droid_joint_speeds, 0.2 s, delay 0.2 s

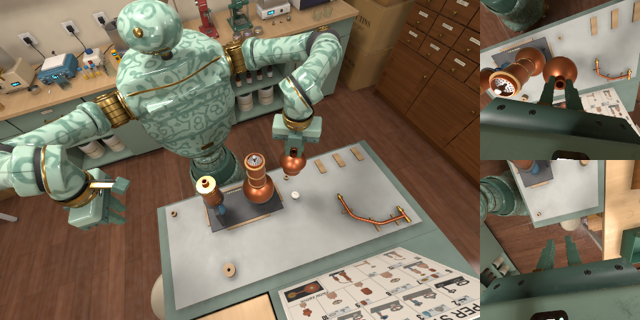R joints 128 52 -94 98 -120 137 -82, 458 -286 345, -1 -1 -100, 98 -21 0, 22. L joints 117 36 -90 91 -119 126 -29, 506 183 297, 2 0 -100, 66 75 1, 20. Torso joints 313. Base. Camera 779 -60 804, -54 16 -83, 47 88 -13

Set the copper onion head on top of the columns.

[0.00, 0.00, 0.00, 0.00, 0.00, 0.00, 0.00, 0.80, 0.36, -0.20, 0.17, 0.08, 0.20, 0.34, 0.20, 0.92, 0.000, 0.000, 0.000, 0.00]
